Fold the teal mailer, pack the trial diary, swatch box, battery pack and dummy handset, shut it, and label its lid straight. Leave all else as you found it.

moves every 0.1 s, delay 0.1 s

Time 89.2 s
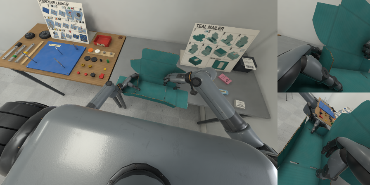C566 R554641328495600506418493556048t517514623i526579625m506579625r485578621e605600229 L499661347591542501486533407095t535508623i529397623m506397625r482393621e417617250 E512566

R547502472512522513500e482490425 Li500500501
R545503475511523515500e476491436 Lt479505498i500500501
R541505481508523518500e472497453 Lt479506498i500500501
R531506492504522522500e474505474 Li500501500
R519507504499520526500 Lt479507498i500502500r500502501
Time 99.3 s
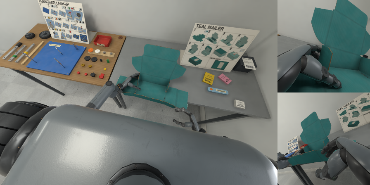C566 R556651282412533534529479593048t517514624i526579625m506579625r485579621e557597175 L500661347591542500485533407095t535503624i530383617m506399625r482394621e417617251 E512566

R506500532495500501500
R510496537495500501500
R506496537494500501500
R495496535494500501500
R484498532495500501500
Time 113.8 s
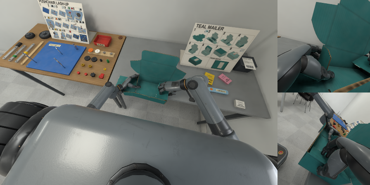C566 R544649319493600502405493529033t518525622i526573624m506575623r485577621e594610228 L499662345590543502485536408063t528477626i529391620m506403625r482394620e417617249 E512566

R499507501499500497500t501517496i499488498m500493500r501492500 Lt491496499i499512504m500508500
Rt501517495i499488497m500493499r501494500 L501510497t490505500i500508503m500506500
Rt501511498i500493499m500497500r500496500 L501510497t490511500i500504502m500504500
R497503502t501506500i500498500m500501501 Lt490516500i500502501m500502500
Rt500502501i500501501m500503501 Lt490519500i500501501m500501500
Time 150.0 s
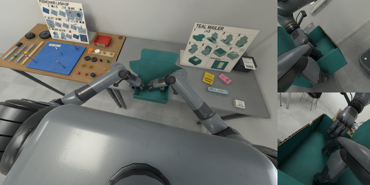C566 R530661331499600501402499521070t517502623i527589625m506588624r484590621e590610248 L495657331506600499402507520025t517472622i526431624m506431623r485431621e405606280 E512566

L499501503t503472490i499515496m500507498
L499501502499500499500t503472489i499516495m500507498
L501501502499500498500t503472488i499518494m500509497r500503500
R503514499 L501500502r500506498
L501500502500500498500t503473489i499517495
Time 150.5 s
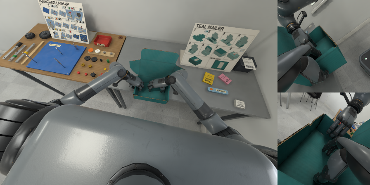C566 R530661331499600501402499521070t517502623i527589625m506587624r484590621e591610248 L495657331508600498402508520014t517465621i525435623m506434623r486433621e405606279 E512566

Li499515495m500506499r500505499
L504499501499501498500t504475489i499513496m500505500r500502500
L504499501499501498500i499513495m500505499r500502500
L503499502499500498500t504474488i499514495m500506499r500502500
R503514498 L503499502499500498500
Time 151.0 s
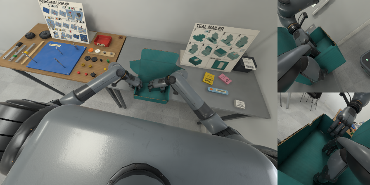C566 R530661331499600501402499521070t517502623i527589625m506587624r484590621e591610248 L494657331511599498403511520004t517461621i525441623m506440622r486439620e404606278 E512566

L502499502500500498500m500506498r500502500
Lr500503499
hold
hold
L503500503500500502500t502482492i499510496m500504498
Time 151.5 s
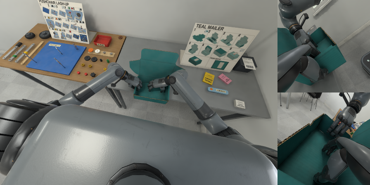C566 R530661331499600501402499521070t517502623i527589625m506588624r484590621e591610248 L494657331513599498403513520004t517461621i525441623m506440623r486440620e404606277 E512566

L504501503500500504500t500496499i500502500m500501500r500501500
L504501504501500505500t500501500i500499500m500499500r500499500
R502514499 L503502505501500505500t500499500
L503504505501500506500
L503504505502500505500i500501500m500501500
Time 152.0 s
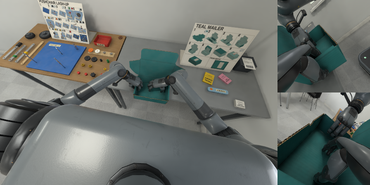C566 R530661331499600501402499521070t517502623i527589625m506588624r484590621e590610248 L494657332505600499402505520008t517464622i525440623m506439623r486439620e405606280 E512566

L501502503504500502500t500501501i500498501m500498501r500503501
L500502501507501498500t500497499i500501500m500499501
L500502501509502496500t501493498i500503499m500501500
L499501501510502494500t500494498i500502499m500501500r500502499
L499501501510501494500t500496499i500501500
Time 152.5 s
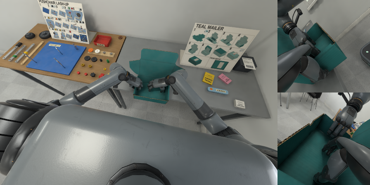C566 R530661331499600501402499521070t517502623i527589625m506588624r484590621e590610248 L494658333506599511402503522007t517463622i525440624m506439624r486441621e403606278 E512566

L500501501511501494500t500498499r500502499
L500501501511501494500t500498500r500501500
L499501501510501494500t500499500i500500501
L499501501510502494500i500499500m500499500
L500502501510502494500t499500500
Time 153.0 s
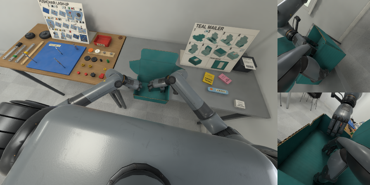C566 R530661331499600501402499521070t517502623i527589625m506588624r484590621e590610248 L494658333518594530404510525008t518464623i525439625m506439624r486440621e399605269 E512566

L500502501511501494500
L499502501511501494500t499500500
L499502501510502494500
L499502502509501494500
L499502502506501496500t500499500e498499491
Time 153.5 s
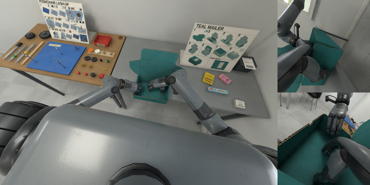C566 R530661331499600501402499521070t517502623i527589625m506588624r484590621e590610248 L494658333529584547406516530010t517465623i525439624m506438624r486440622e395603261 E512566

Lr500502499
L500501502500500500500
hold
hold
L500503502t500501500
L500505502
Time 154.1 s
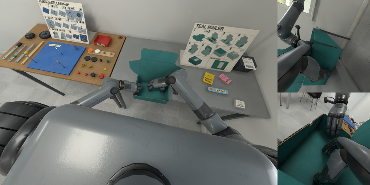C566 R530661331499600501402499521070t517502623i527589625m506588624r484590621e590610248 L494658333531581550406517531009t517464623i525439624m506438624r486440621e395603259 E512566

L500506501r500501499
L500507501t500501500r500498500
L499508502t500499499m500501500
L499509502i500501500r500499500
L499510502t501497499i500502500
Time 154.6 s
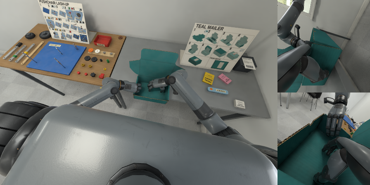C566 R530661331499600501402499521070t517502623i527589625m506588624r484590621e590610248 L494658334531581549406517531010t517465623i525439624m506439624r486438621e395604260 E512566

L499511502t501493499i500503500m500502500r500502499
L499511502t501492498i500503499
Lt501493499m500501500r500501500
Lt501496499i500501500
Lt501498500i500499500m500499500
Lt501499500
L499510502t500499500
L499508502t500500499r500499500
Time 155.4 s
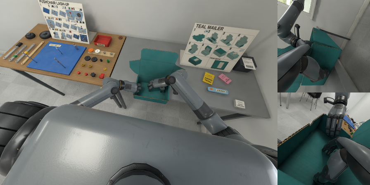C566 R530661332499600501402499521070t517502623i527589625m506588624r484590621e590610249 L494659334531582549406517530008t516464623i525440624m506439624r486440621e396604260 E512566

Lt500501500i500499500m500499500r500498500
L499507502t500502500i500498500m500498500r500497500
L499505502t500502500i500498500m500497500r500497500
Lt500507500i501494500m500494500r499494500
L500504502t500512501i501489501m500490501r499490500
L500503502i501491501
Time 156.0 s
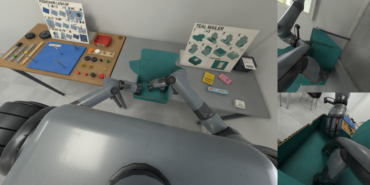C566 R530661331499600501402499521070t517502623i527589625m506588624r484590621e590610248 L494658333531582549406517530019t516470623i525435624m506434624r486434621e395603260 E512566

L500502502t500507500
L500501502m500498500
L500500502i500499500
Lt501501500
hold
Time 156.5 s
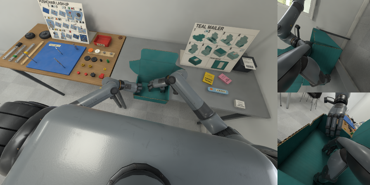C566 R530661331499600501402499521070t517502623i527589625m506588624r484590621e590610248 L494658333531581549406517531035t516479623i526427625m506427625r485427621e395603259 E512566

L500501502
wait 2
R503513499 L500480500
R503511499 L500459499
R502510499 L500452498497499499500e492492498
R502508499 L499457498494497497500
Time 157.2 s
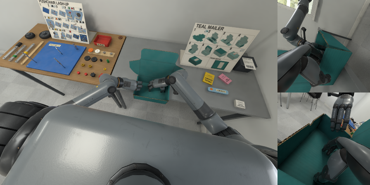C566 R530661331499600501402499521070t517502623i527590625m506588624r484590621e590610248 L493646332531581549406517531036t517479623i526427625m506427625r485427621e393601259 E512566

R502507499 L496472500489493493500
R504506500 L494488501484490490500
R511505505499498499500 L493495501482489488500
R520505511499497499500i500499500 L492497501481488488500
R526506516500496499500 L493497501481488489500
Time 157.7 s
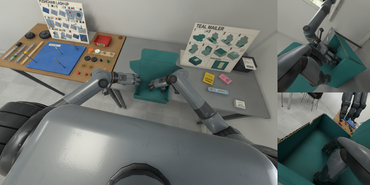C566 R533661332499600500402499519069t518505623i528590625m506591624r484590621e591610248 L491635331538586533408537509036t517479623i526427625m506427625r485427621e391599255 E512566

R527506516499496498500 L494498501481489489500
R528506516499496498500 L493498501481489488500
R528506515499497499500 L492498502481488488500
R528506515499497499500 L492498501481488489500
R528506515500496499500 L493498500481489489500
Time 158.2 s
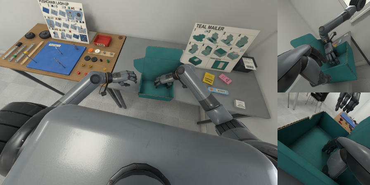C566 R545661340499600500401499512069t518505623i527589625m506593624r484590621e594606255 L487633330552585512420553473036t517479623i526427625m506427625r485427621e392599249 E512566

R527506516500496499500 L493498501482489489500
R527506516499496499500 L493499501482488489500
R527506516499496499500 L493499500481488489500
R527506515499496499500 L493499500481488489500
R527506515499496499500 L493499500481489488500
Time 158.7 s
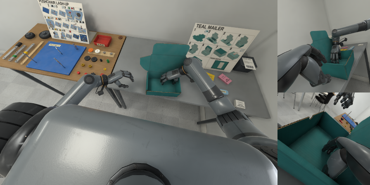C566 R557661348499600500400499504069t519506623i527589625m506593624r484590621e595601263 L483631329568573496440552439036t517479623i526427625m506427625r485427621e394600241 E512566

R526506514500497499500 L493498500481489488500
R517506509500498499500 L493499500482488489500
L493499500482488489500
L493499499481489489500
R504506500 L493499499481489489500
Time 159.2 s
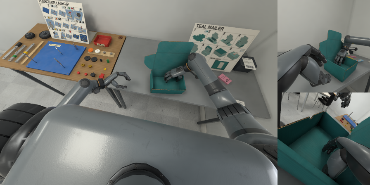C566 R564661352499600500400499499069t519506623i527589625m506593624r484590621e594598270 L479630328584554490467536413036t517479623i526427625m506427625r485427621e395599233 E512566

L493498499481488489500
L494499499482488489500
L494499498482488488500
L494499498482489489500
L497499500489494494500
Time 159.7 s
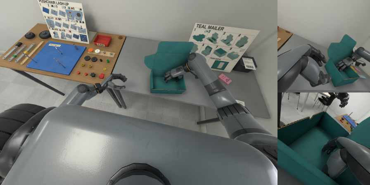C566 R564661352499600500400499499069t519506623i527589625m506593624r484590621e594598270 L475628327595532494492507401036t517479623i526427625m506427625r485427621e396596225 E512566

L500500501496498498500
hold
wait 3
L502501500
hold
hold
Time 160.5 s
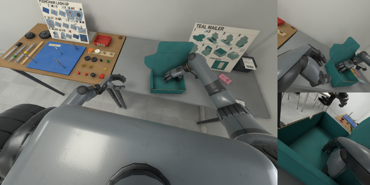C566 R564661352499600500400499499069t519506623i527589625m506593624r484590621e594598270 L474627327596528496496500400036t517479623i526427625m506427625r485427621e395594224 E512566

L501500501
hold
R504504500
R502498500
R499489499
R493472493
R489458486t499498500
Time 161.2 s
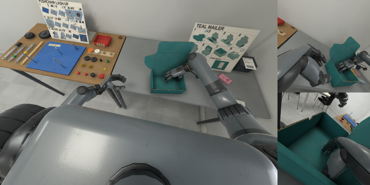C566 R564659352500600500400500499068t517505623i527589625m506590625r484590621e595597268 L474627326596528496496500400036t517479623i526427625m506427625r485427621e395594223 E512566

R493452488
R500451493499502500500 L499500499
R506457494499509499500
R509466491499518499500
R510480488499525499500
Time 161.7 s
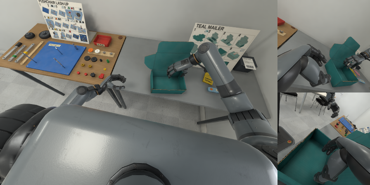C566 R562635346501600500400501505070t517503623i527589625m506590625r484590621e602594262 L474627326596528496496500400036t517479623i526427625m506427625r485427621e395594223 E512566

R511489486499529499500
R510494486499530499500e505508466 L501500500
R510495488499530499500
R510496488499530499500
R510496488499530499500 L499500500
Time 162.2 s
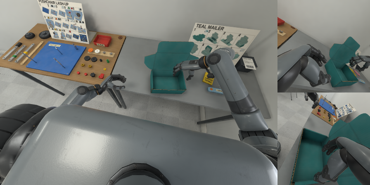C566 R568628340502600497416503554070t517503623i527589625m506590625r484590621e607597245 L474627326596528496496500400036t517479623i526427625m506427625r485427621e395594223 E512566

R510495487499530499500
R510495487500530498500
R510495487499530498500
R510495487499530499500e490510481
R510496488499530499500
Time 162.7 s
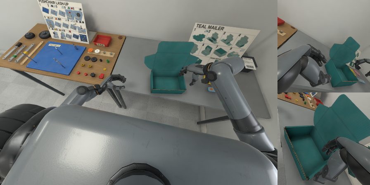C566 R574625333502600495459506591070t517503623i527589625m506590625r484590621e606599230 L474627326596528496496500400036t517479623i526427625m506427625r485427621e395594223 E512566

R509496488499528498500
R505497493499518499500
hold
R500501500
hold
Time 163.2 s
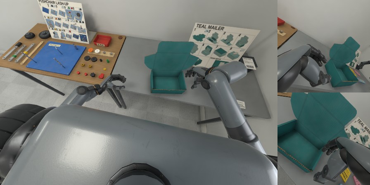C566 R577623328500600493496507600070t517503623i527589625m506590625r484590621e602603225 L474627326596528496496500400036t517479623i526427625m506427625r485427621e395594223 E512566

R500500500 B500500499
B500500495
B500500487
B500500477
B500500468
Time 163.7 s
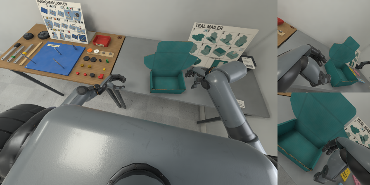C566 R577623328500600493496507600070t517503623i527589625m506590625r484590621e602603225 L474627326596528496496500400036t517479623i526427625m506427625r485427621e395594223 E512566

L501500500 B500500461
B500500453
R501500499 B500500446
L501500500 B500500440
B500500434
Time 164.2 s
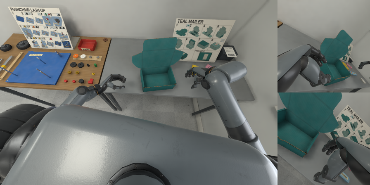C566 R577623328500600493496507600070t517503623i527589625m506590625r484590621e602603225 L474627326596528496496500400036t517479623i526427625m506427625r485427621e395594223 E512566

B500500429
B500500424
B500500420
B500500418
B500500417
